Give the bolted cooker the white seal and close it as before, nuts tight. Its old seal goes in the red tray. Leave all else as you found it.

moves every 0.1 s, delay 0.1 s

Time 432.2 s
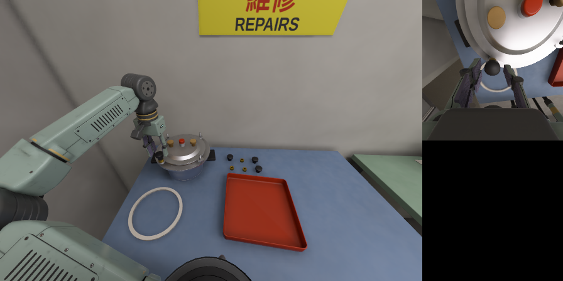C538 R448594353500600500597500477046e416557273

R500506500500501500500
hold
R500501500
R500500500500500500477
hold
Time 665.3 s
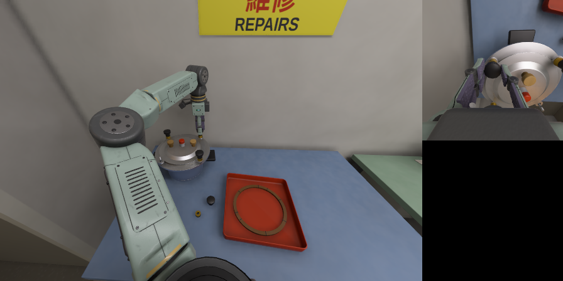C538 R486595396500600500502500400032e451546314

R500500500500544500500
R500500500500556500500
R500500500500559500500
R500500501500558500500
R500500501500559500500
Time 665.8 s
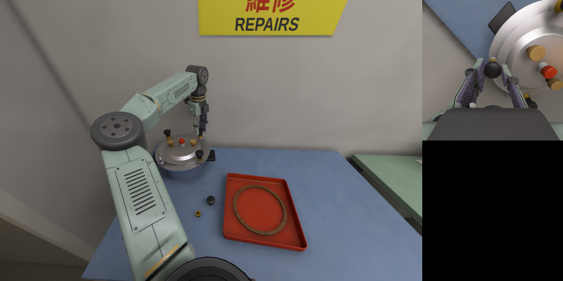C538 R486595396500600500428500430032e450549315

R500500501500560500500
R500500501500559500500
R500500501500558500500
R500500501500558500500
R501500500500558500500
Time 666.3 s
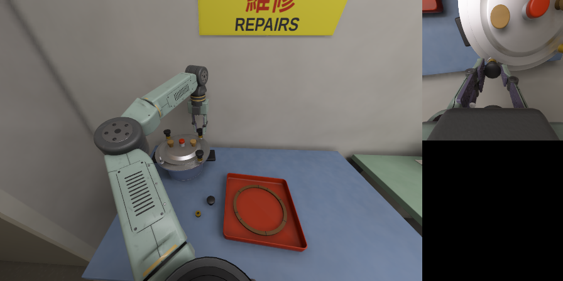C538 R486595396500600500404500528032e449553316

R501500500500558500500
R501500500500559500500
R501500500500559500500
R501500500500559500500
R501500500500559500500
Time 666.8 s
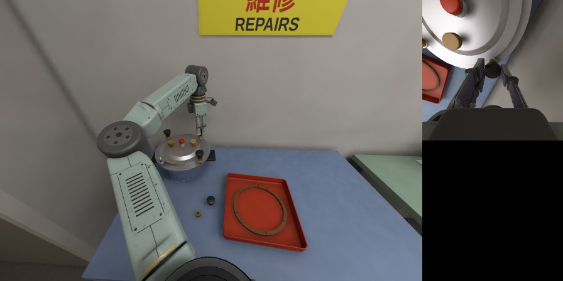C538 R486595396500600500466500594032e449556317

R501500500500559500500
R501500500500558500500e500497499
R501500499500558500500
R501500499500559500500
R501500499500559500500
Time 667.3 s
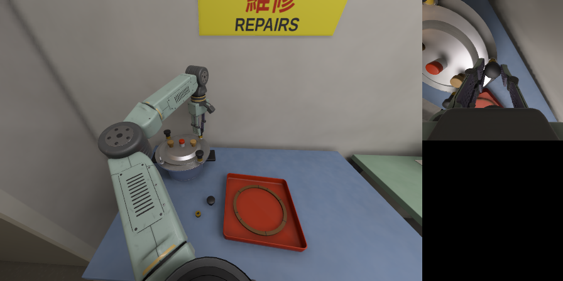C538 R486595396500600500564500577032e449557317

R500500499500560500500
R500500499500559500500
R500500499500555500500
R500500499500535500500
R500500499500514500500
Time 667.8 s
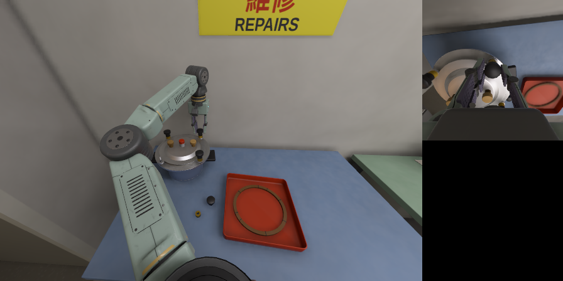C538 R486595396500600500599500485032e449559318

hold
hold
R500500500500500500510
R499500500500500500509
hold
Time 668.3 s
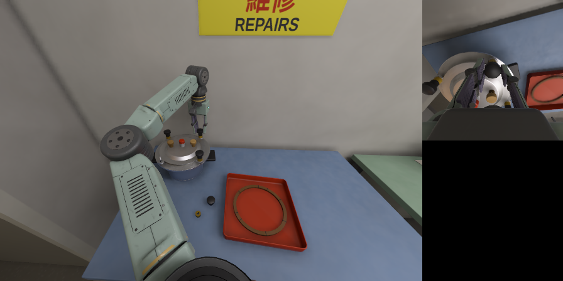C538 R486595396500600500596500472034e449559318

hold
R501500500500495500500
R501500500500476500500
R500500500500456500500
R500500500500443500500
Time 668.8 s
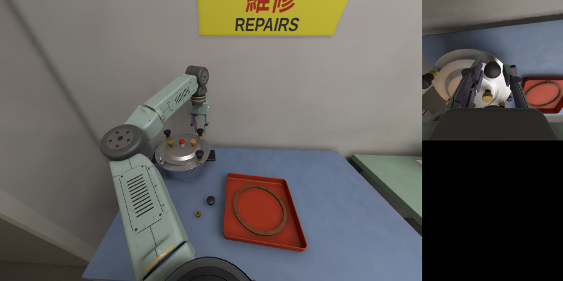C538 R486596396500600500600500494041e449559318

R500500500500442500500
R500500500500441499500
R500500500500442499500
R499499500500441500500
R500499500500442500500
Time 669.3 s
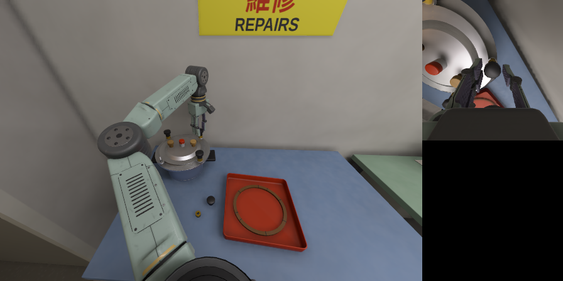C538 R486596396500600500556500583041e449557317

R500500500500441500500
R500501500500442500500
R500500500500441500500
R500500500500441500500
R500499499500440500500
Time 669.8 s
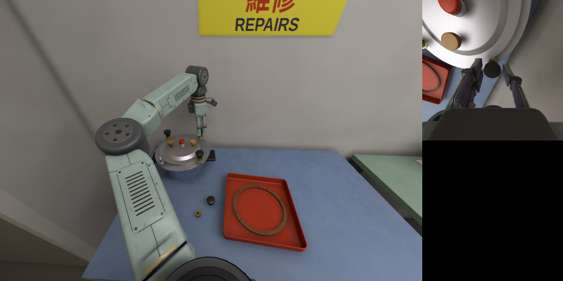C538 R486595396500600500456500590041e449554316

R500500499500442500500
R500500500500441500500
R500500500500441500500
R500500500500441500500
R500499500500441500500
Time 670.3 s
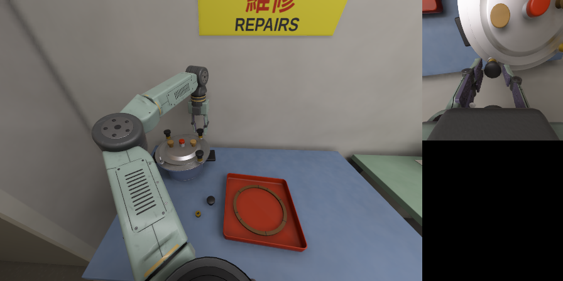C538 R486595396500600500400500508041e450550315

R500500500500442500500
R500500500500441500500
R500500500500440500500e501495498
R500500500500440500500e500500500
R500500500500442500500
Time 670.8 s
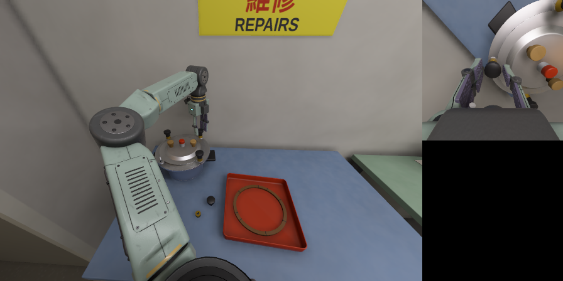C538 R486595396500600500443500418041e451546314

R500500500500445500500e501498499
R500499500500465500500
R500500500500486500500
hold
R500500500500500500481
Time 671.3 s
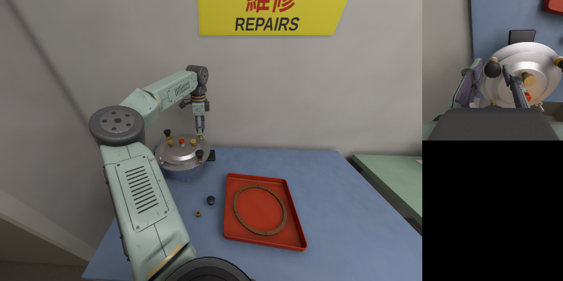C538 R486595396500600500503500400041e451545313

hold
hold
hold
hold
hold
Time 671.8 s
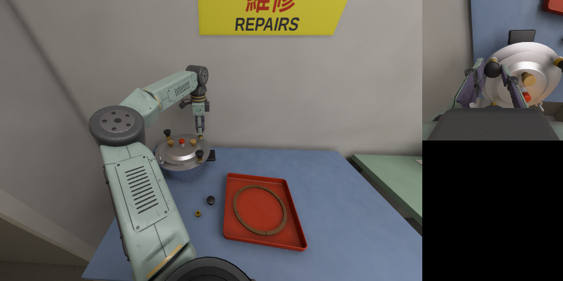C538 R486595396500600500503500400033e451545313

hold
hold
R500500500500504500500
R500500500500523500500
R500500500500545500500
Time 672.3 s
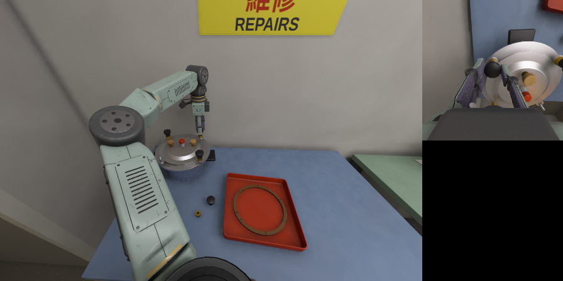C538 R486595396500600500497500400032e451545314

R500500500500556500500
R500500500500558500500
R500500500500558500500
R500500500500558500500
R500500500500559500500
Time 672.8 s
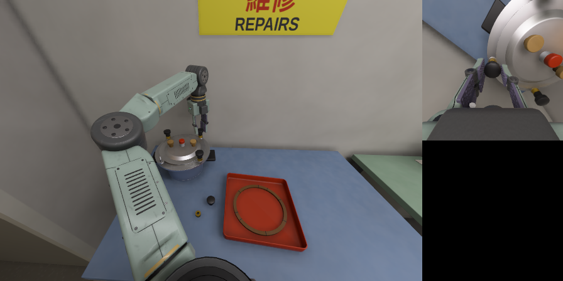C538 R486595396500600500415500447032e450549315

R500500500500559500500
R500500500500559500500
R500500500500559500500
R501500500500559500500
R501501500500559500500
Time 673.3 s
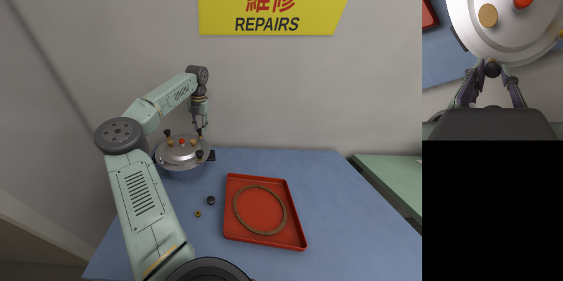C538 R486595396500600500411500546032e449553316

R501501500500560500500
R500501500500559500500
R500501500500558500500
R501501500500558500500
R501501500500559500500
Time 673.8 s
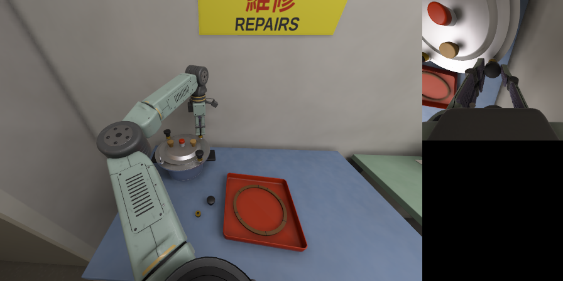C538 R486595396500600500497500600032e449556317

R501501500500558500500
R500501500500558500500e500496499
R500501500500559500500
R500501500500558500500
R500501500500558500500
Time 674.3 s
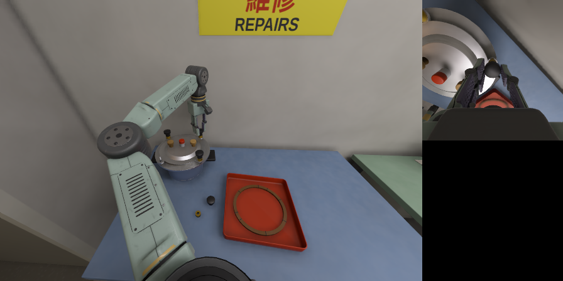C538 R486595396500600500585500553032e449557317

R500501500500558500500
R500501500500555500500
R500501500500536500500
R500501500500514500500
hold
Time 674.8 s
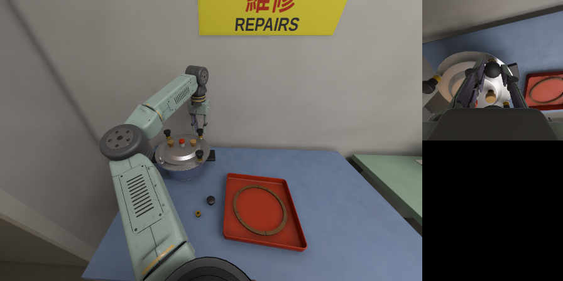C538 R486595396500600500596500473032e449559318

hold
R500501500500500500510
R500501500500500500508
hold
hold
R500499500500496500500
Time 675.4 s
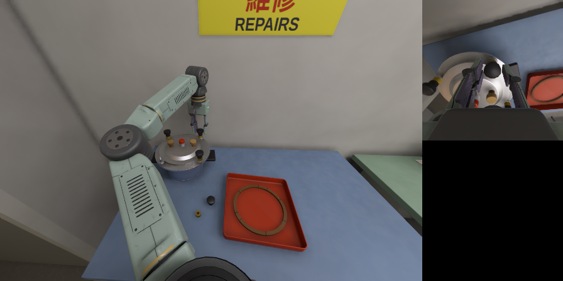C538 R486596396500600500596500472040e449559318

R500499500500478500500
R500500500500458500500
R500500500500447500500
R500500500500446500500
R500500500500445500500
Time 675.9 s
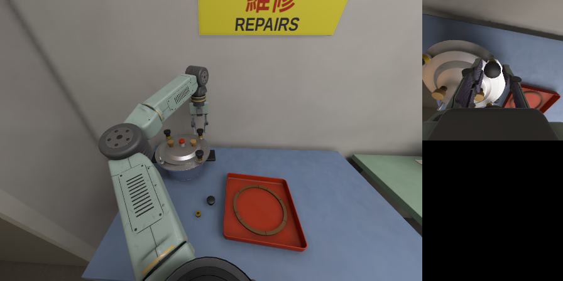C538 R486596396500600500598500521040e449558317

R500500500500446500500
R500500500500446500500
R500500500500444500500
R500500500500444500500
R500500500500446500500
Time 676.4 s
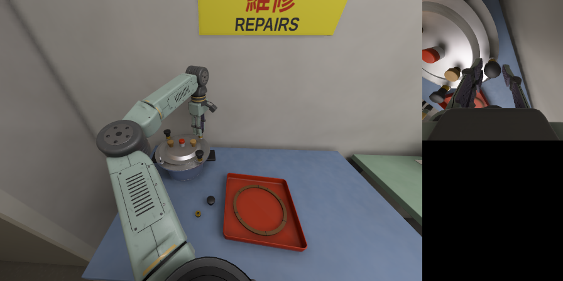C538 R486596396500600500537500593040e449555317

R499500500500446500500
R500499500500446500500
R500500500500446500500
R500500500500446500500
R500500500501444500500
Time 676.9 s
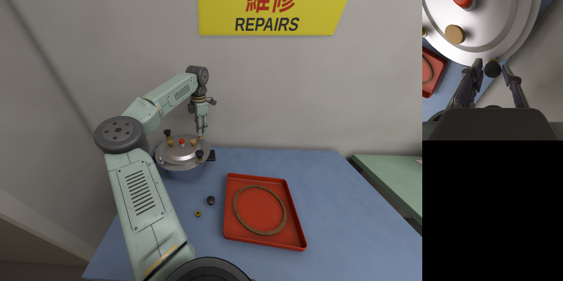C538 R486596396500600500445500583040e449552316

R500500500500446500500
R500500500500445500500
R500500500500445500500
R500499500500445500500
R500500499500445500500
